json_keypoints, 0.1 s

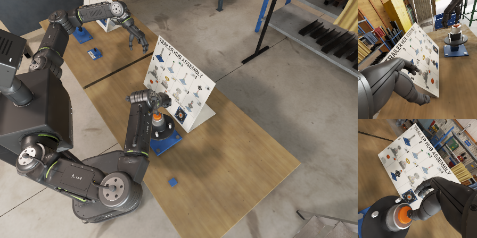R 494 -50 208, -1 -1 -100, 71 70 -1, 44, tips 12 11 104, 20 68 105, 6 68 105, -8 34 56, -18 33 50. L 470 338 221, -20 -28 -94, -82 57 0, 62, tips 12 -2 104, 20 -77 106, 6 -77 106, -8 -34 55, -18 -33 50. Base. Camera 444 -573 936, 13 52 -84, 96 -29 -3
{"right": {"points": [495.2, -48.8, 328.5, 471.8, -72.0, 208.8, 517.1, -27.2, 208.2], "thumb": [12.2, 11.4, 104.3], "index": [19.7, 67.7, 105.1], "middle": [5.7, 67.7, 105.1], "ring": [-8.0, 33.7, 55.7], "little": [-18.1, 32.7, 49.7]}, "left": {"points": [493.8, 371.5, 334.2, 436.5, 361.3, 221.5, 503.8, 314.1, 221.5], "thumb": [12.3, -1.9, 104.4], "index": [19.7, -76.6, 105.7], "middle": [5.6, -76.7, 105.6], "ring": [-8.2, -34.0, 55.5], "little": [-17.6, -33.0, 49.8]}, "base": [0.0, 0.0, 0.000]}

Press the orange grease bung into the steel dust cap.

{"right": {"points": [495.5, -50.5, 332.9, 472.7, -73.0, 213.0, 517.8, -28.4, 212.9], "thumb": [13.0, 11.6, 104.7], "index": [19.5, 67.7, 105.1], "middle": [5.7, 67.6, 105.1], "ring": [-8.0, 33.7, 55.9], "little": [-17.9, 32.5, 48.9]}, "left": {"points": [494.9, 371.2, 334.0, 437.4, 361.0, 221.4, 504.8, 313.7, 221.3], "thumb": [12.3, -2.1, 104.4], "index": [19.7, -76.5, 105.7], "middle": [5.6, -76.6, 105.6], "ring": [-8.3, -34.2, 55.6], "little": [-17.4, -33.0, 49.9]}, "base": [0.0, -0.1, 0.000]}
